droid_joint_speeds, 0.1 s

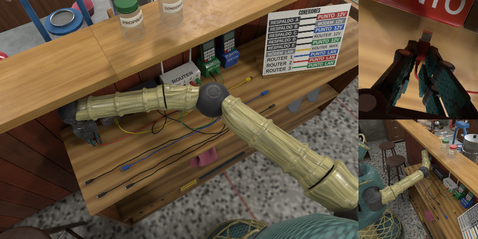R joints 91 -6 84 55 -85 -86 66, 855 262 47, 0 0 -100, -11 -99 0, 14. Torso joints 535. Base. Camera 293 189 958, 40 -26 -88, -59 -81 -3

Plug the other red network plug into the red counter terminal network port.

[0.01, -0.08, 0.05, -0.24, 0.05, -0.03, -0.16, 1.00, -0.033, 0.000, 0.000, 0.00]
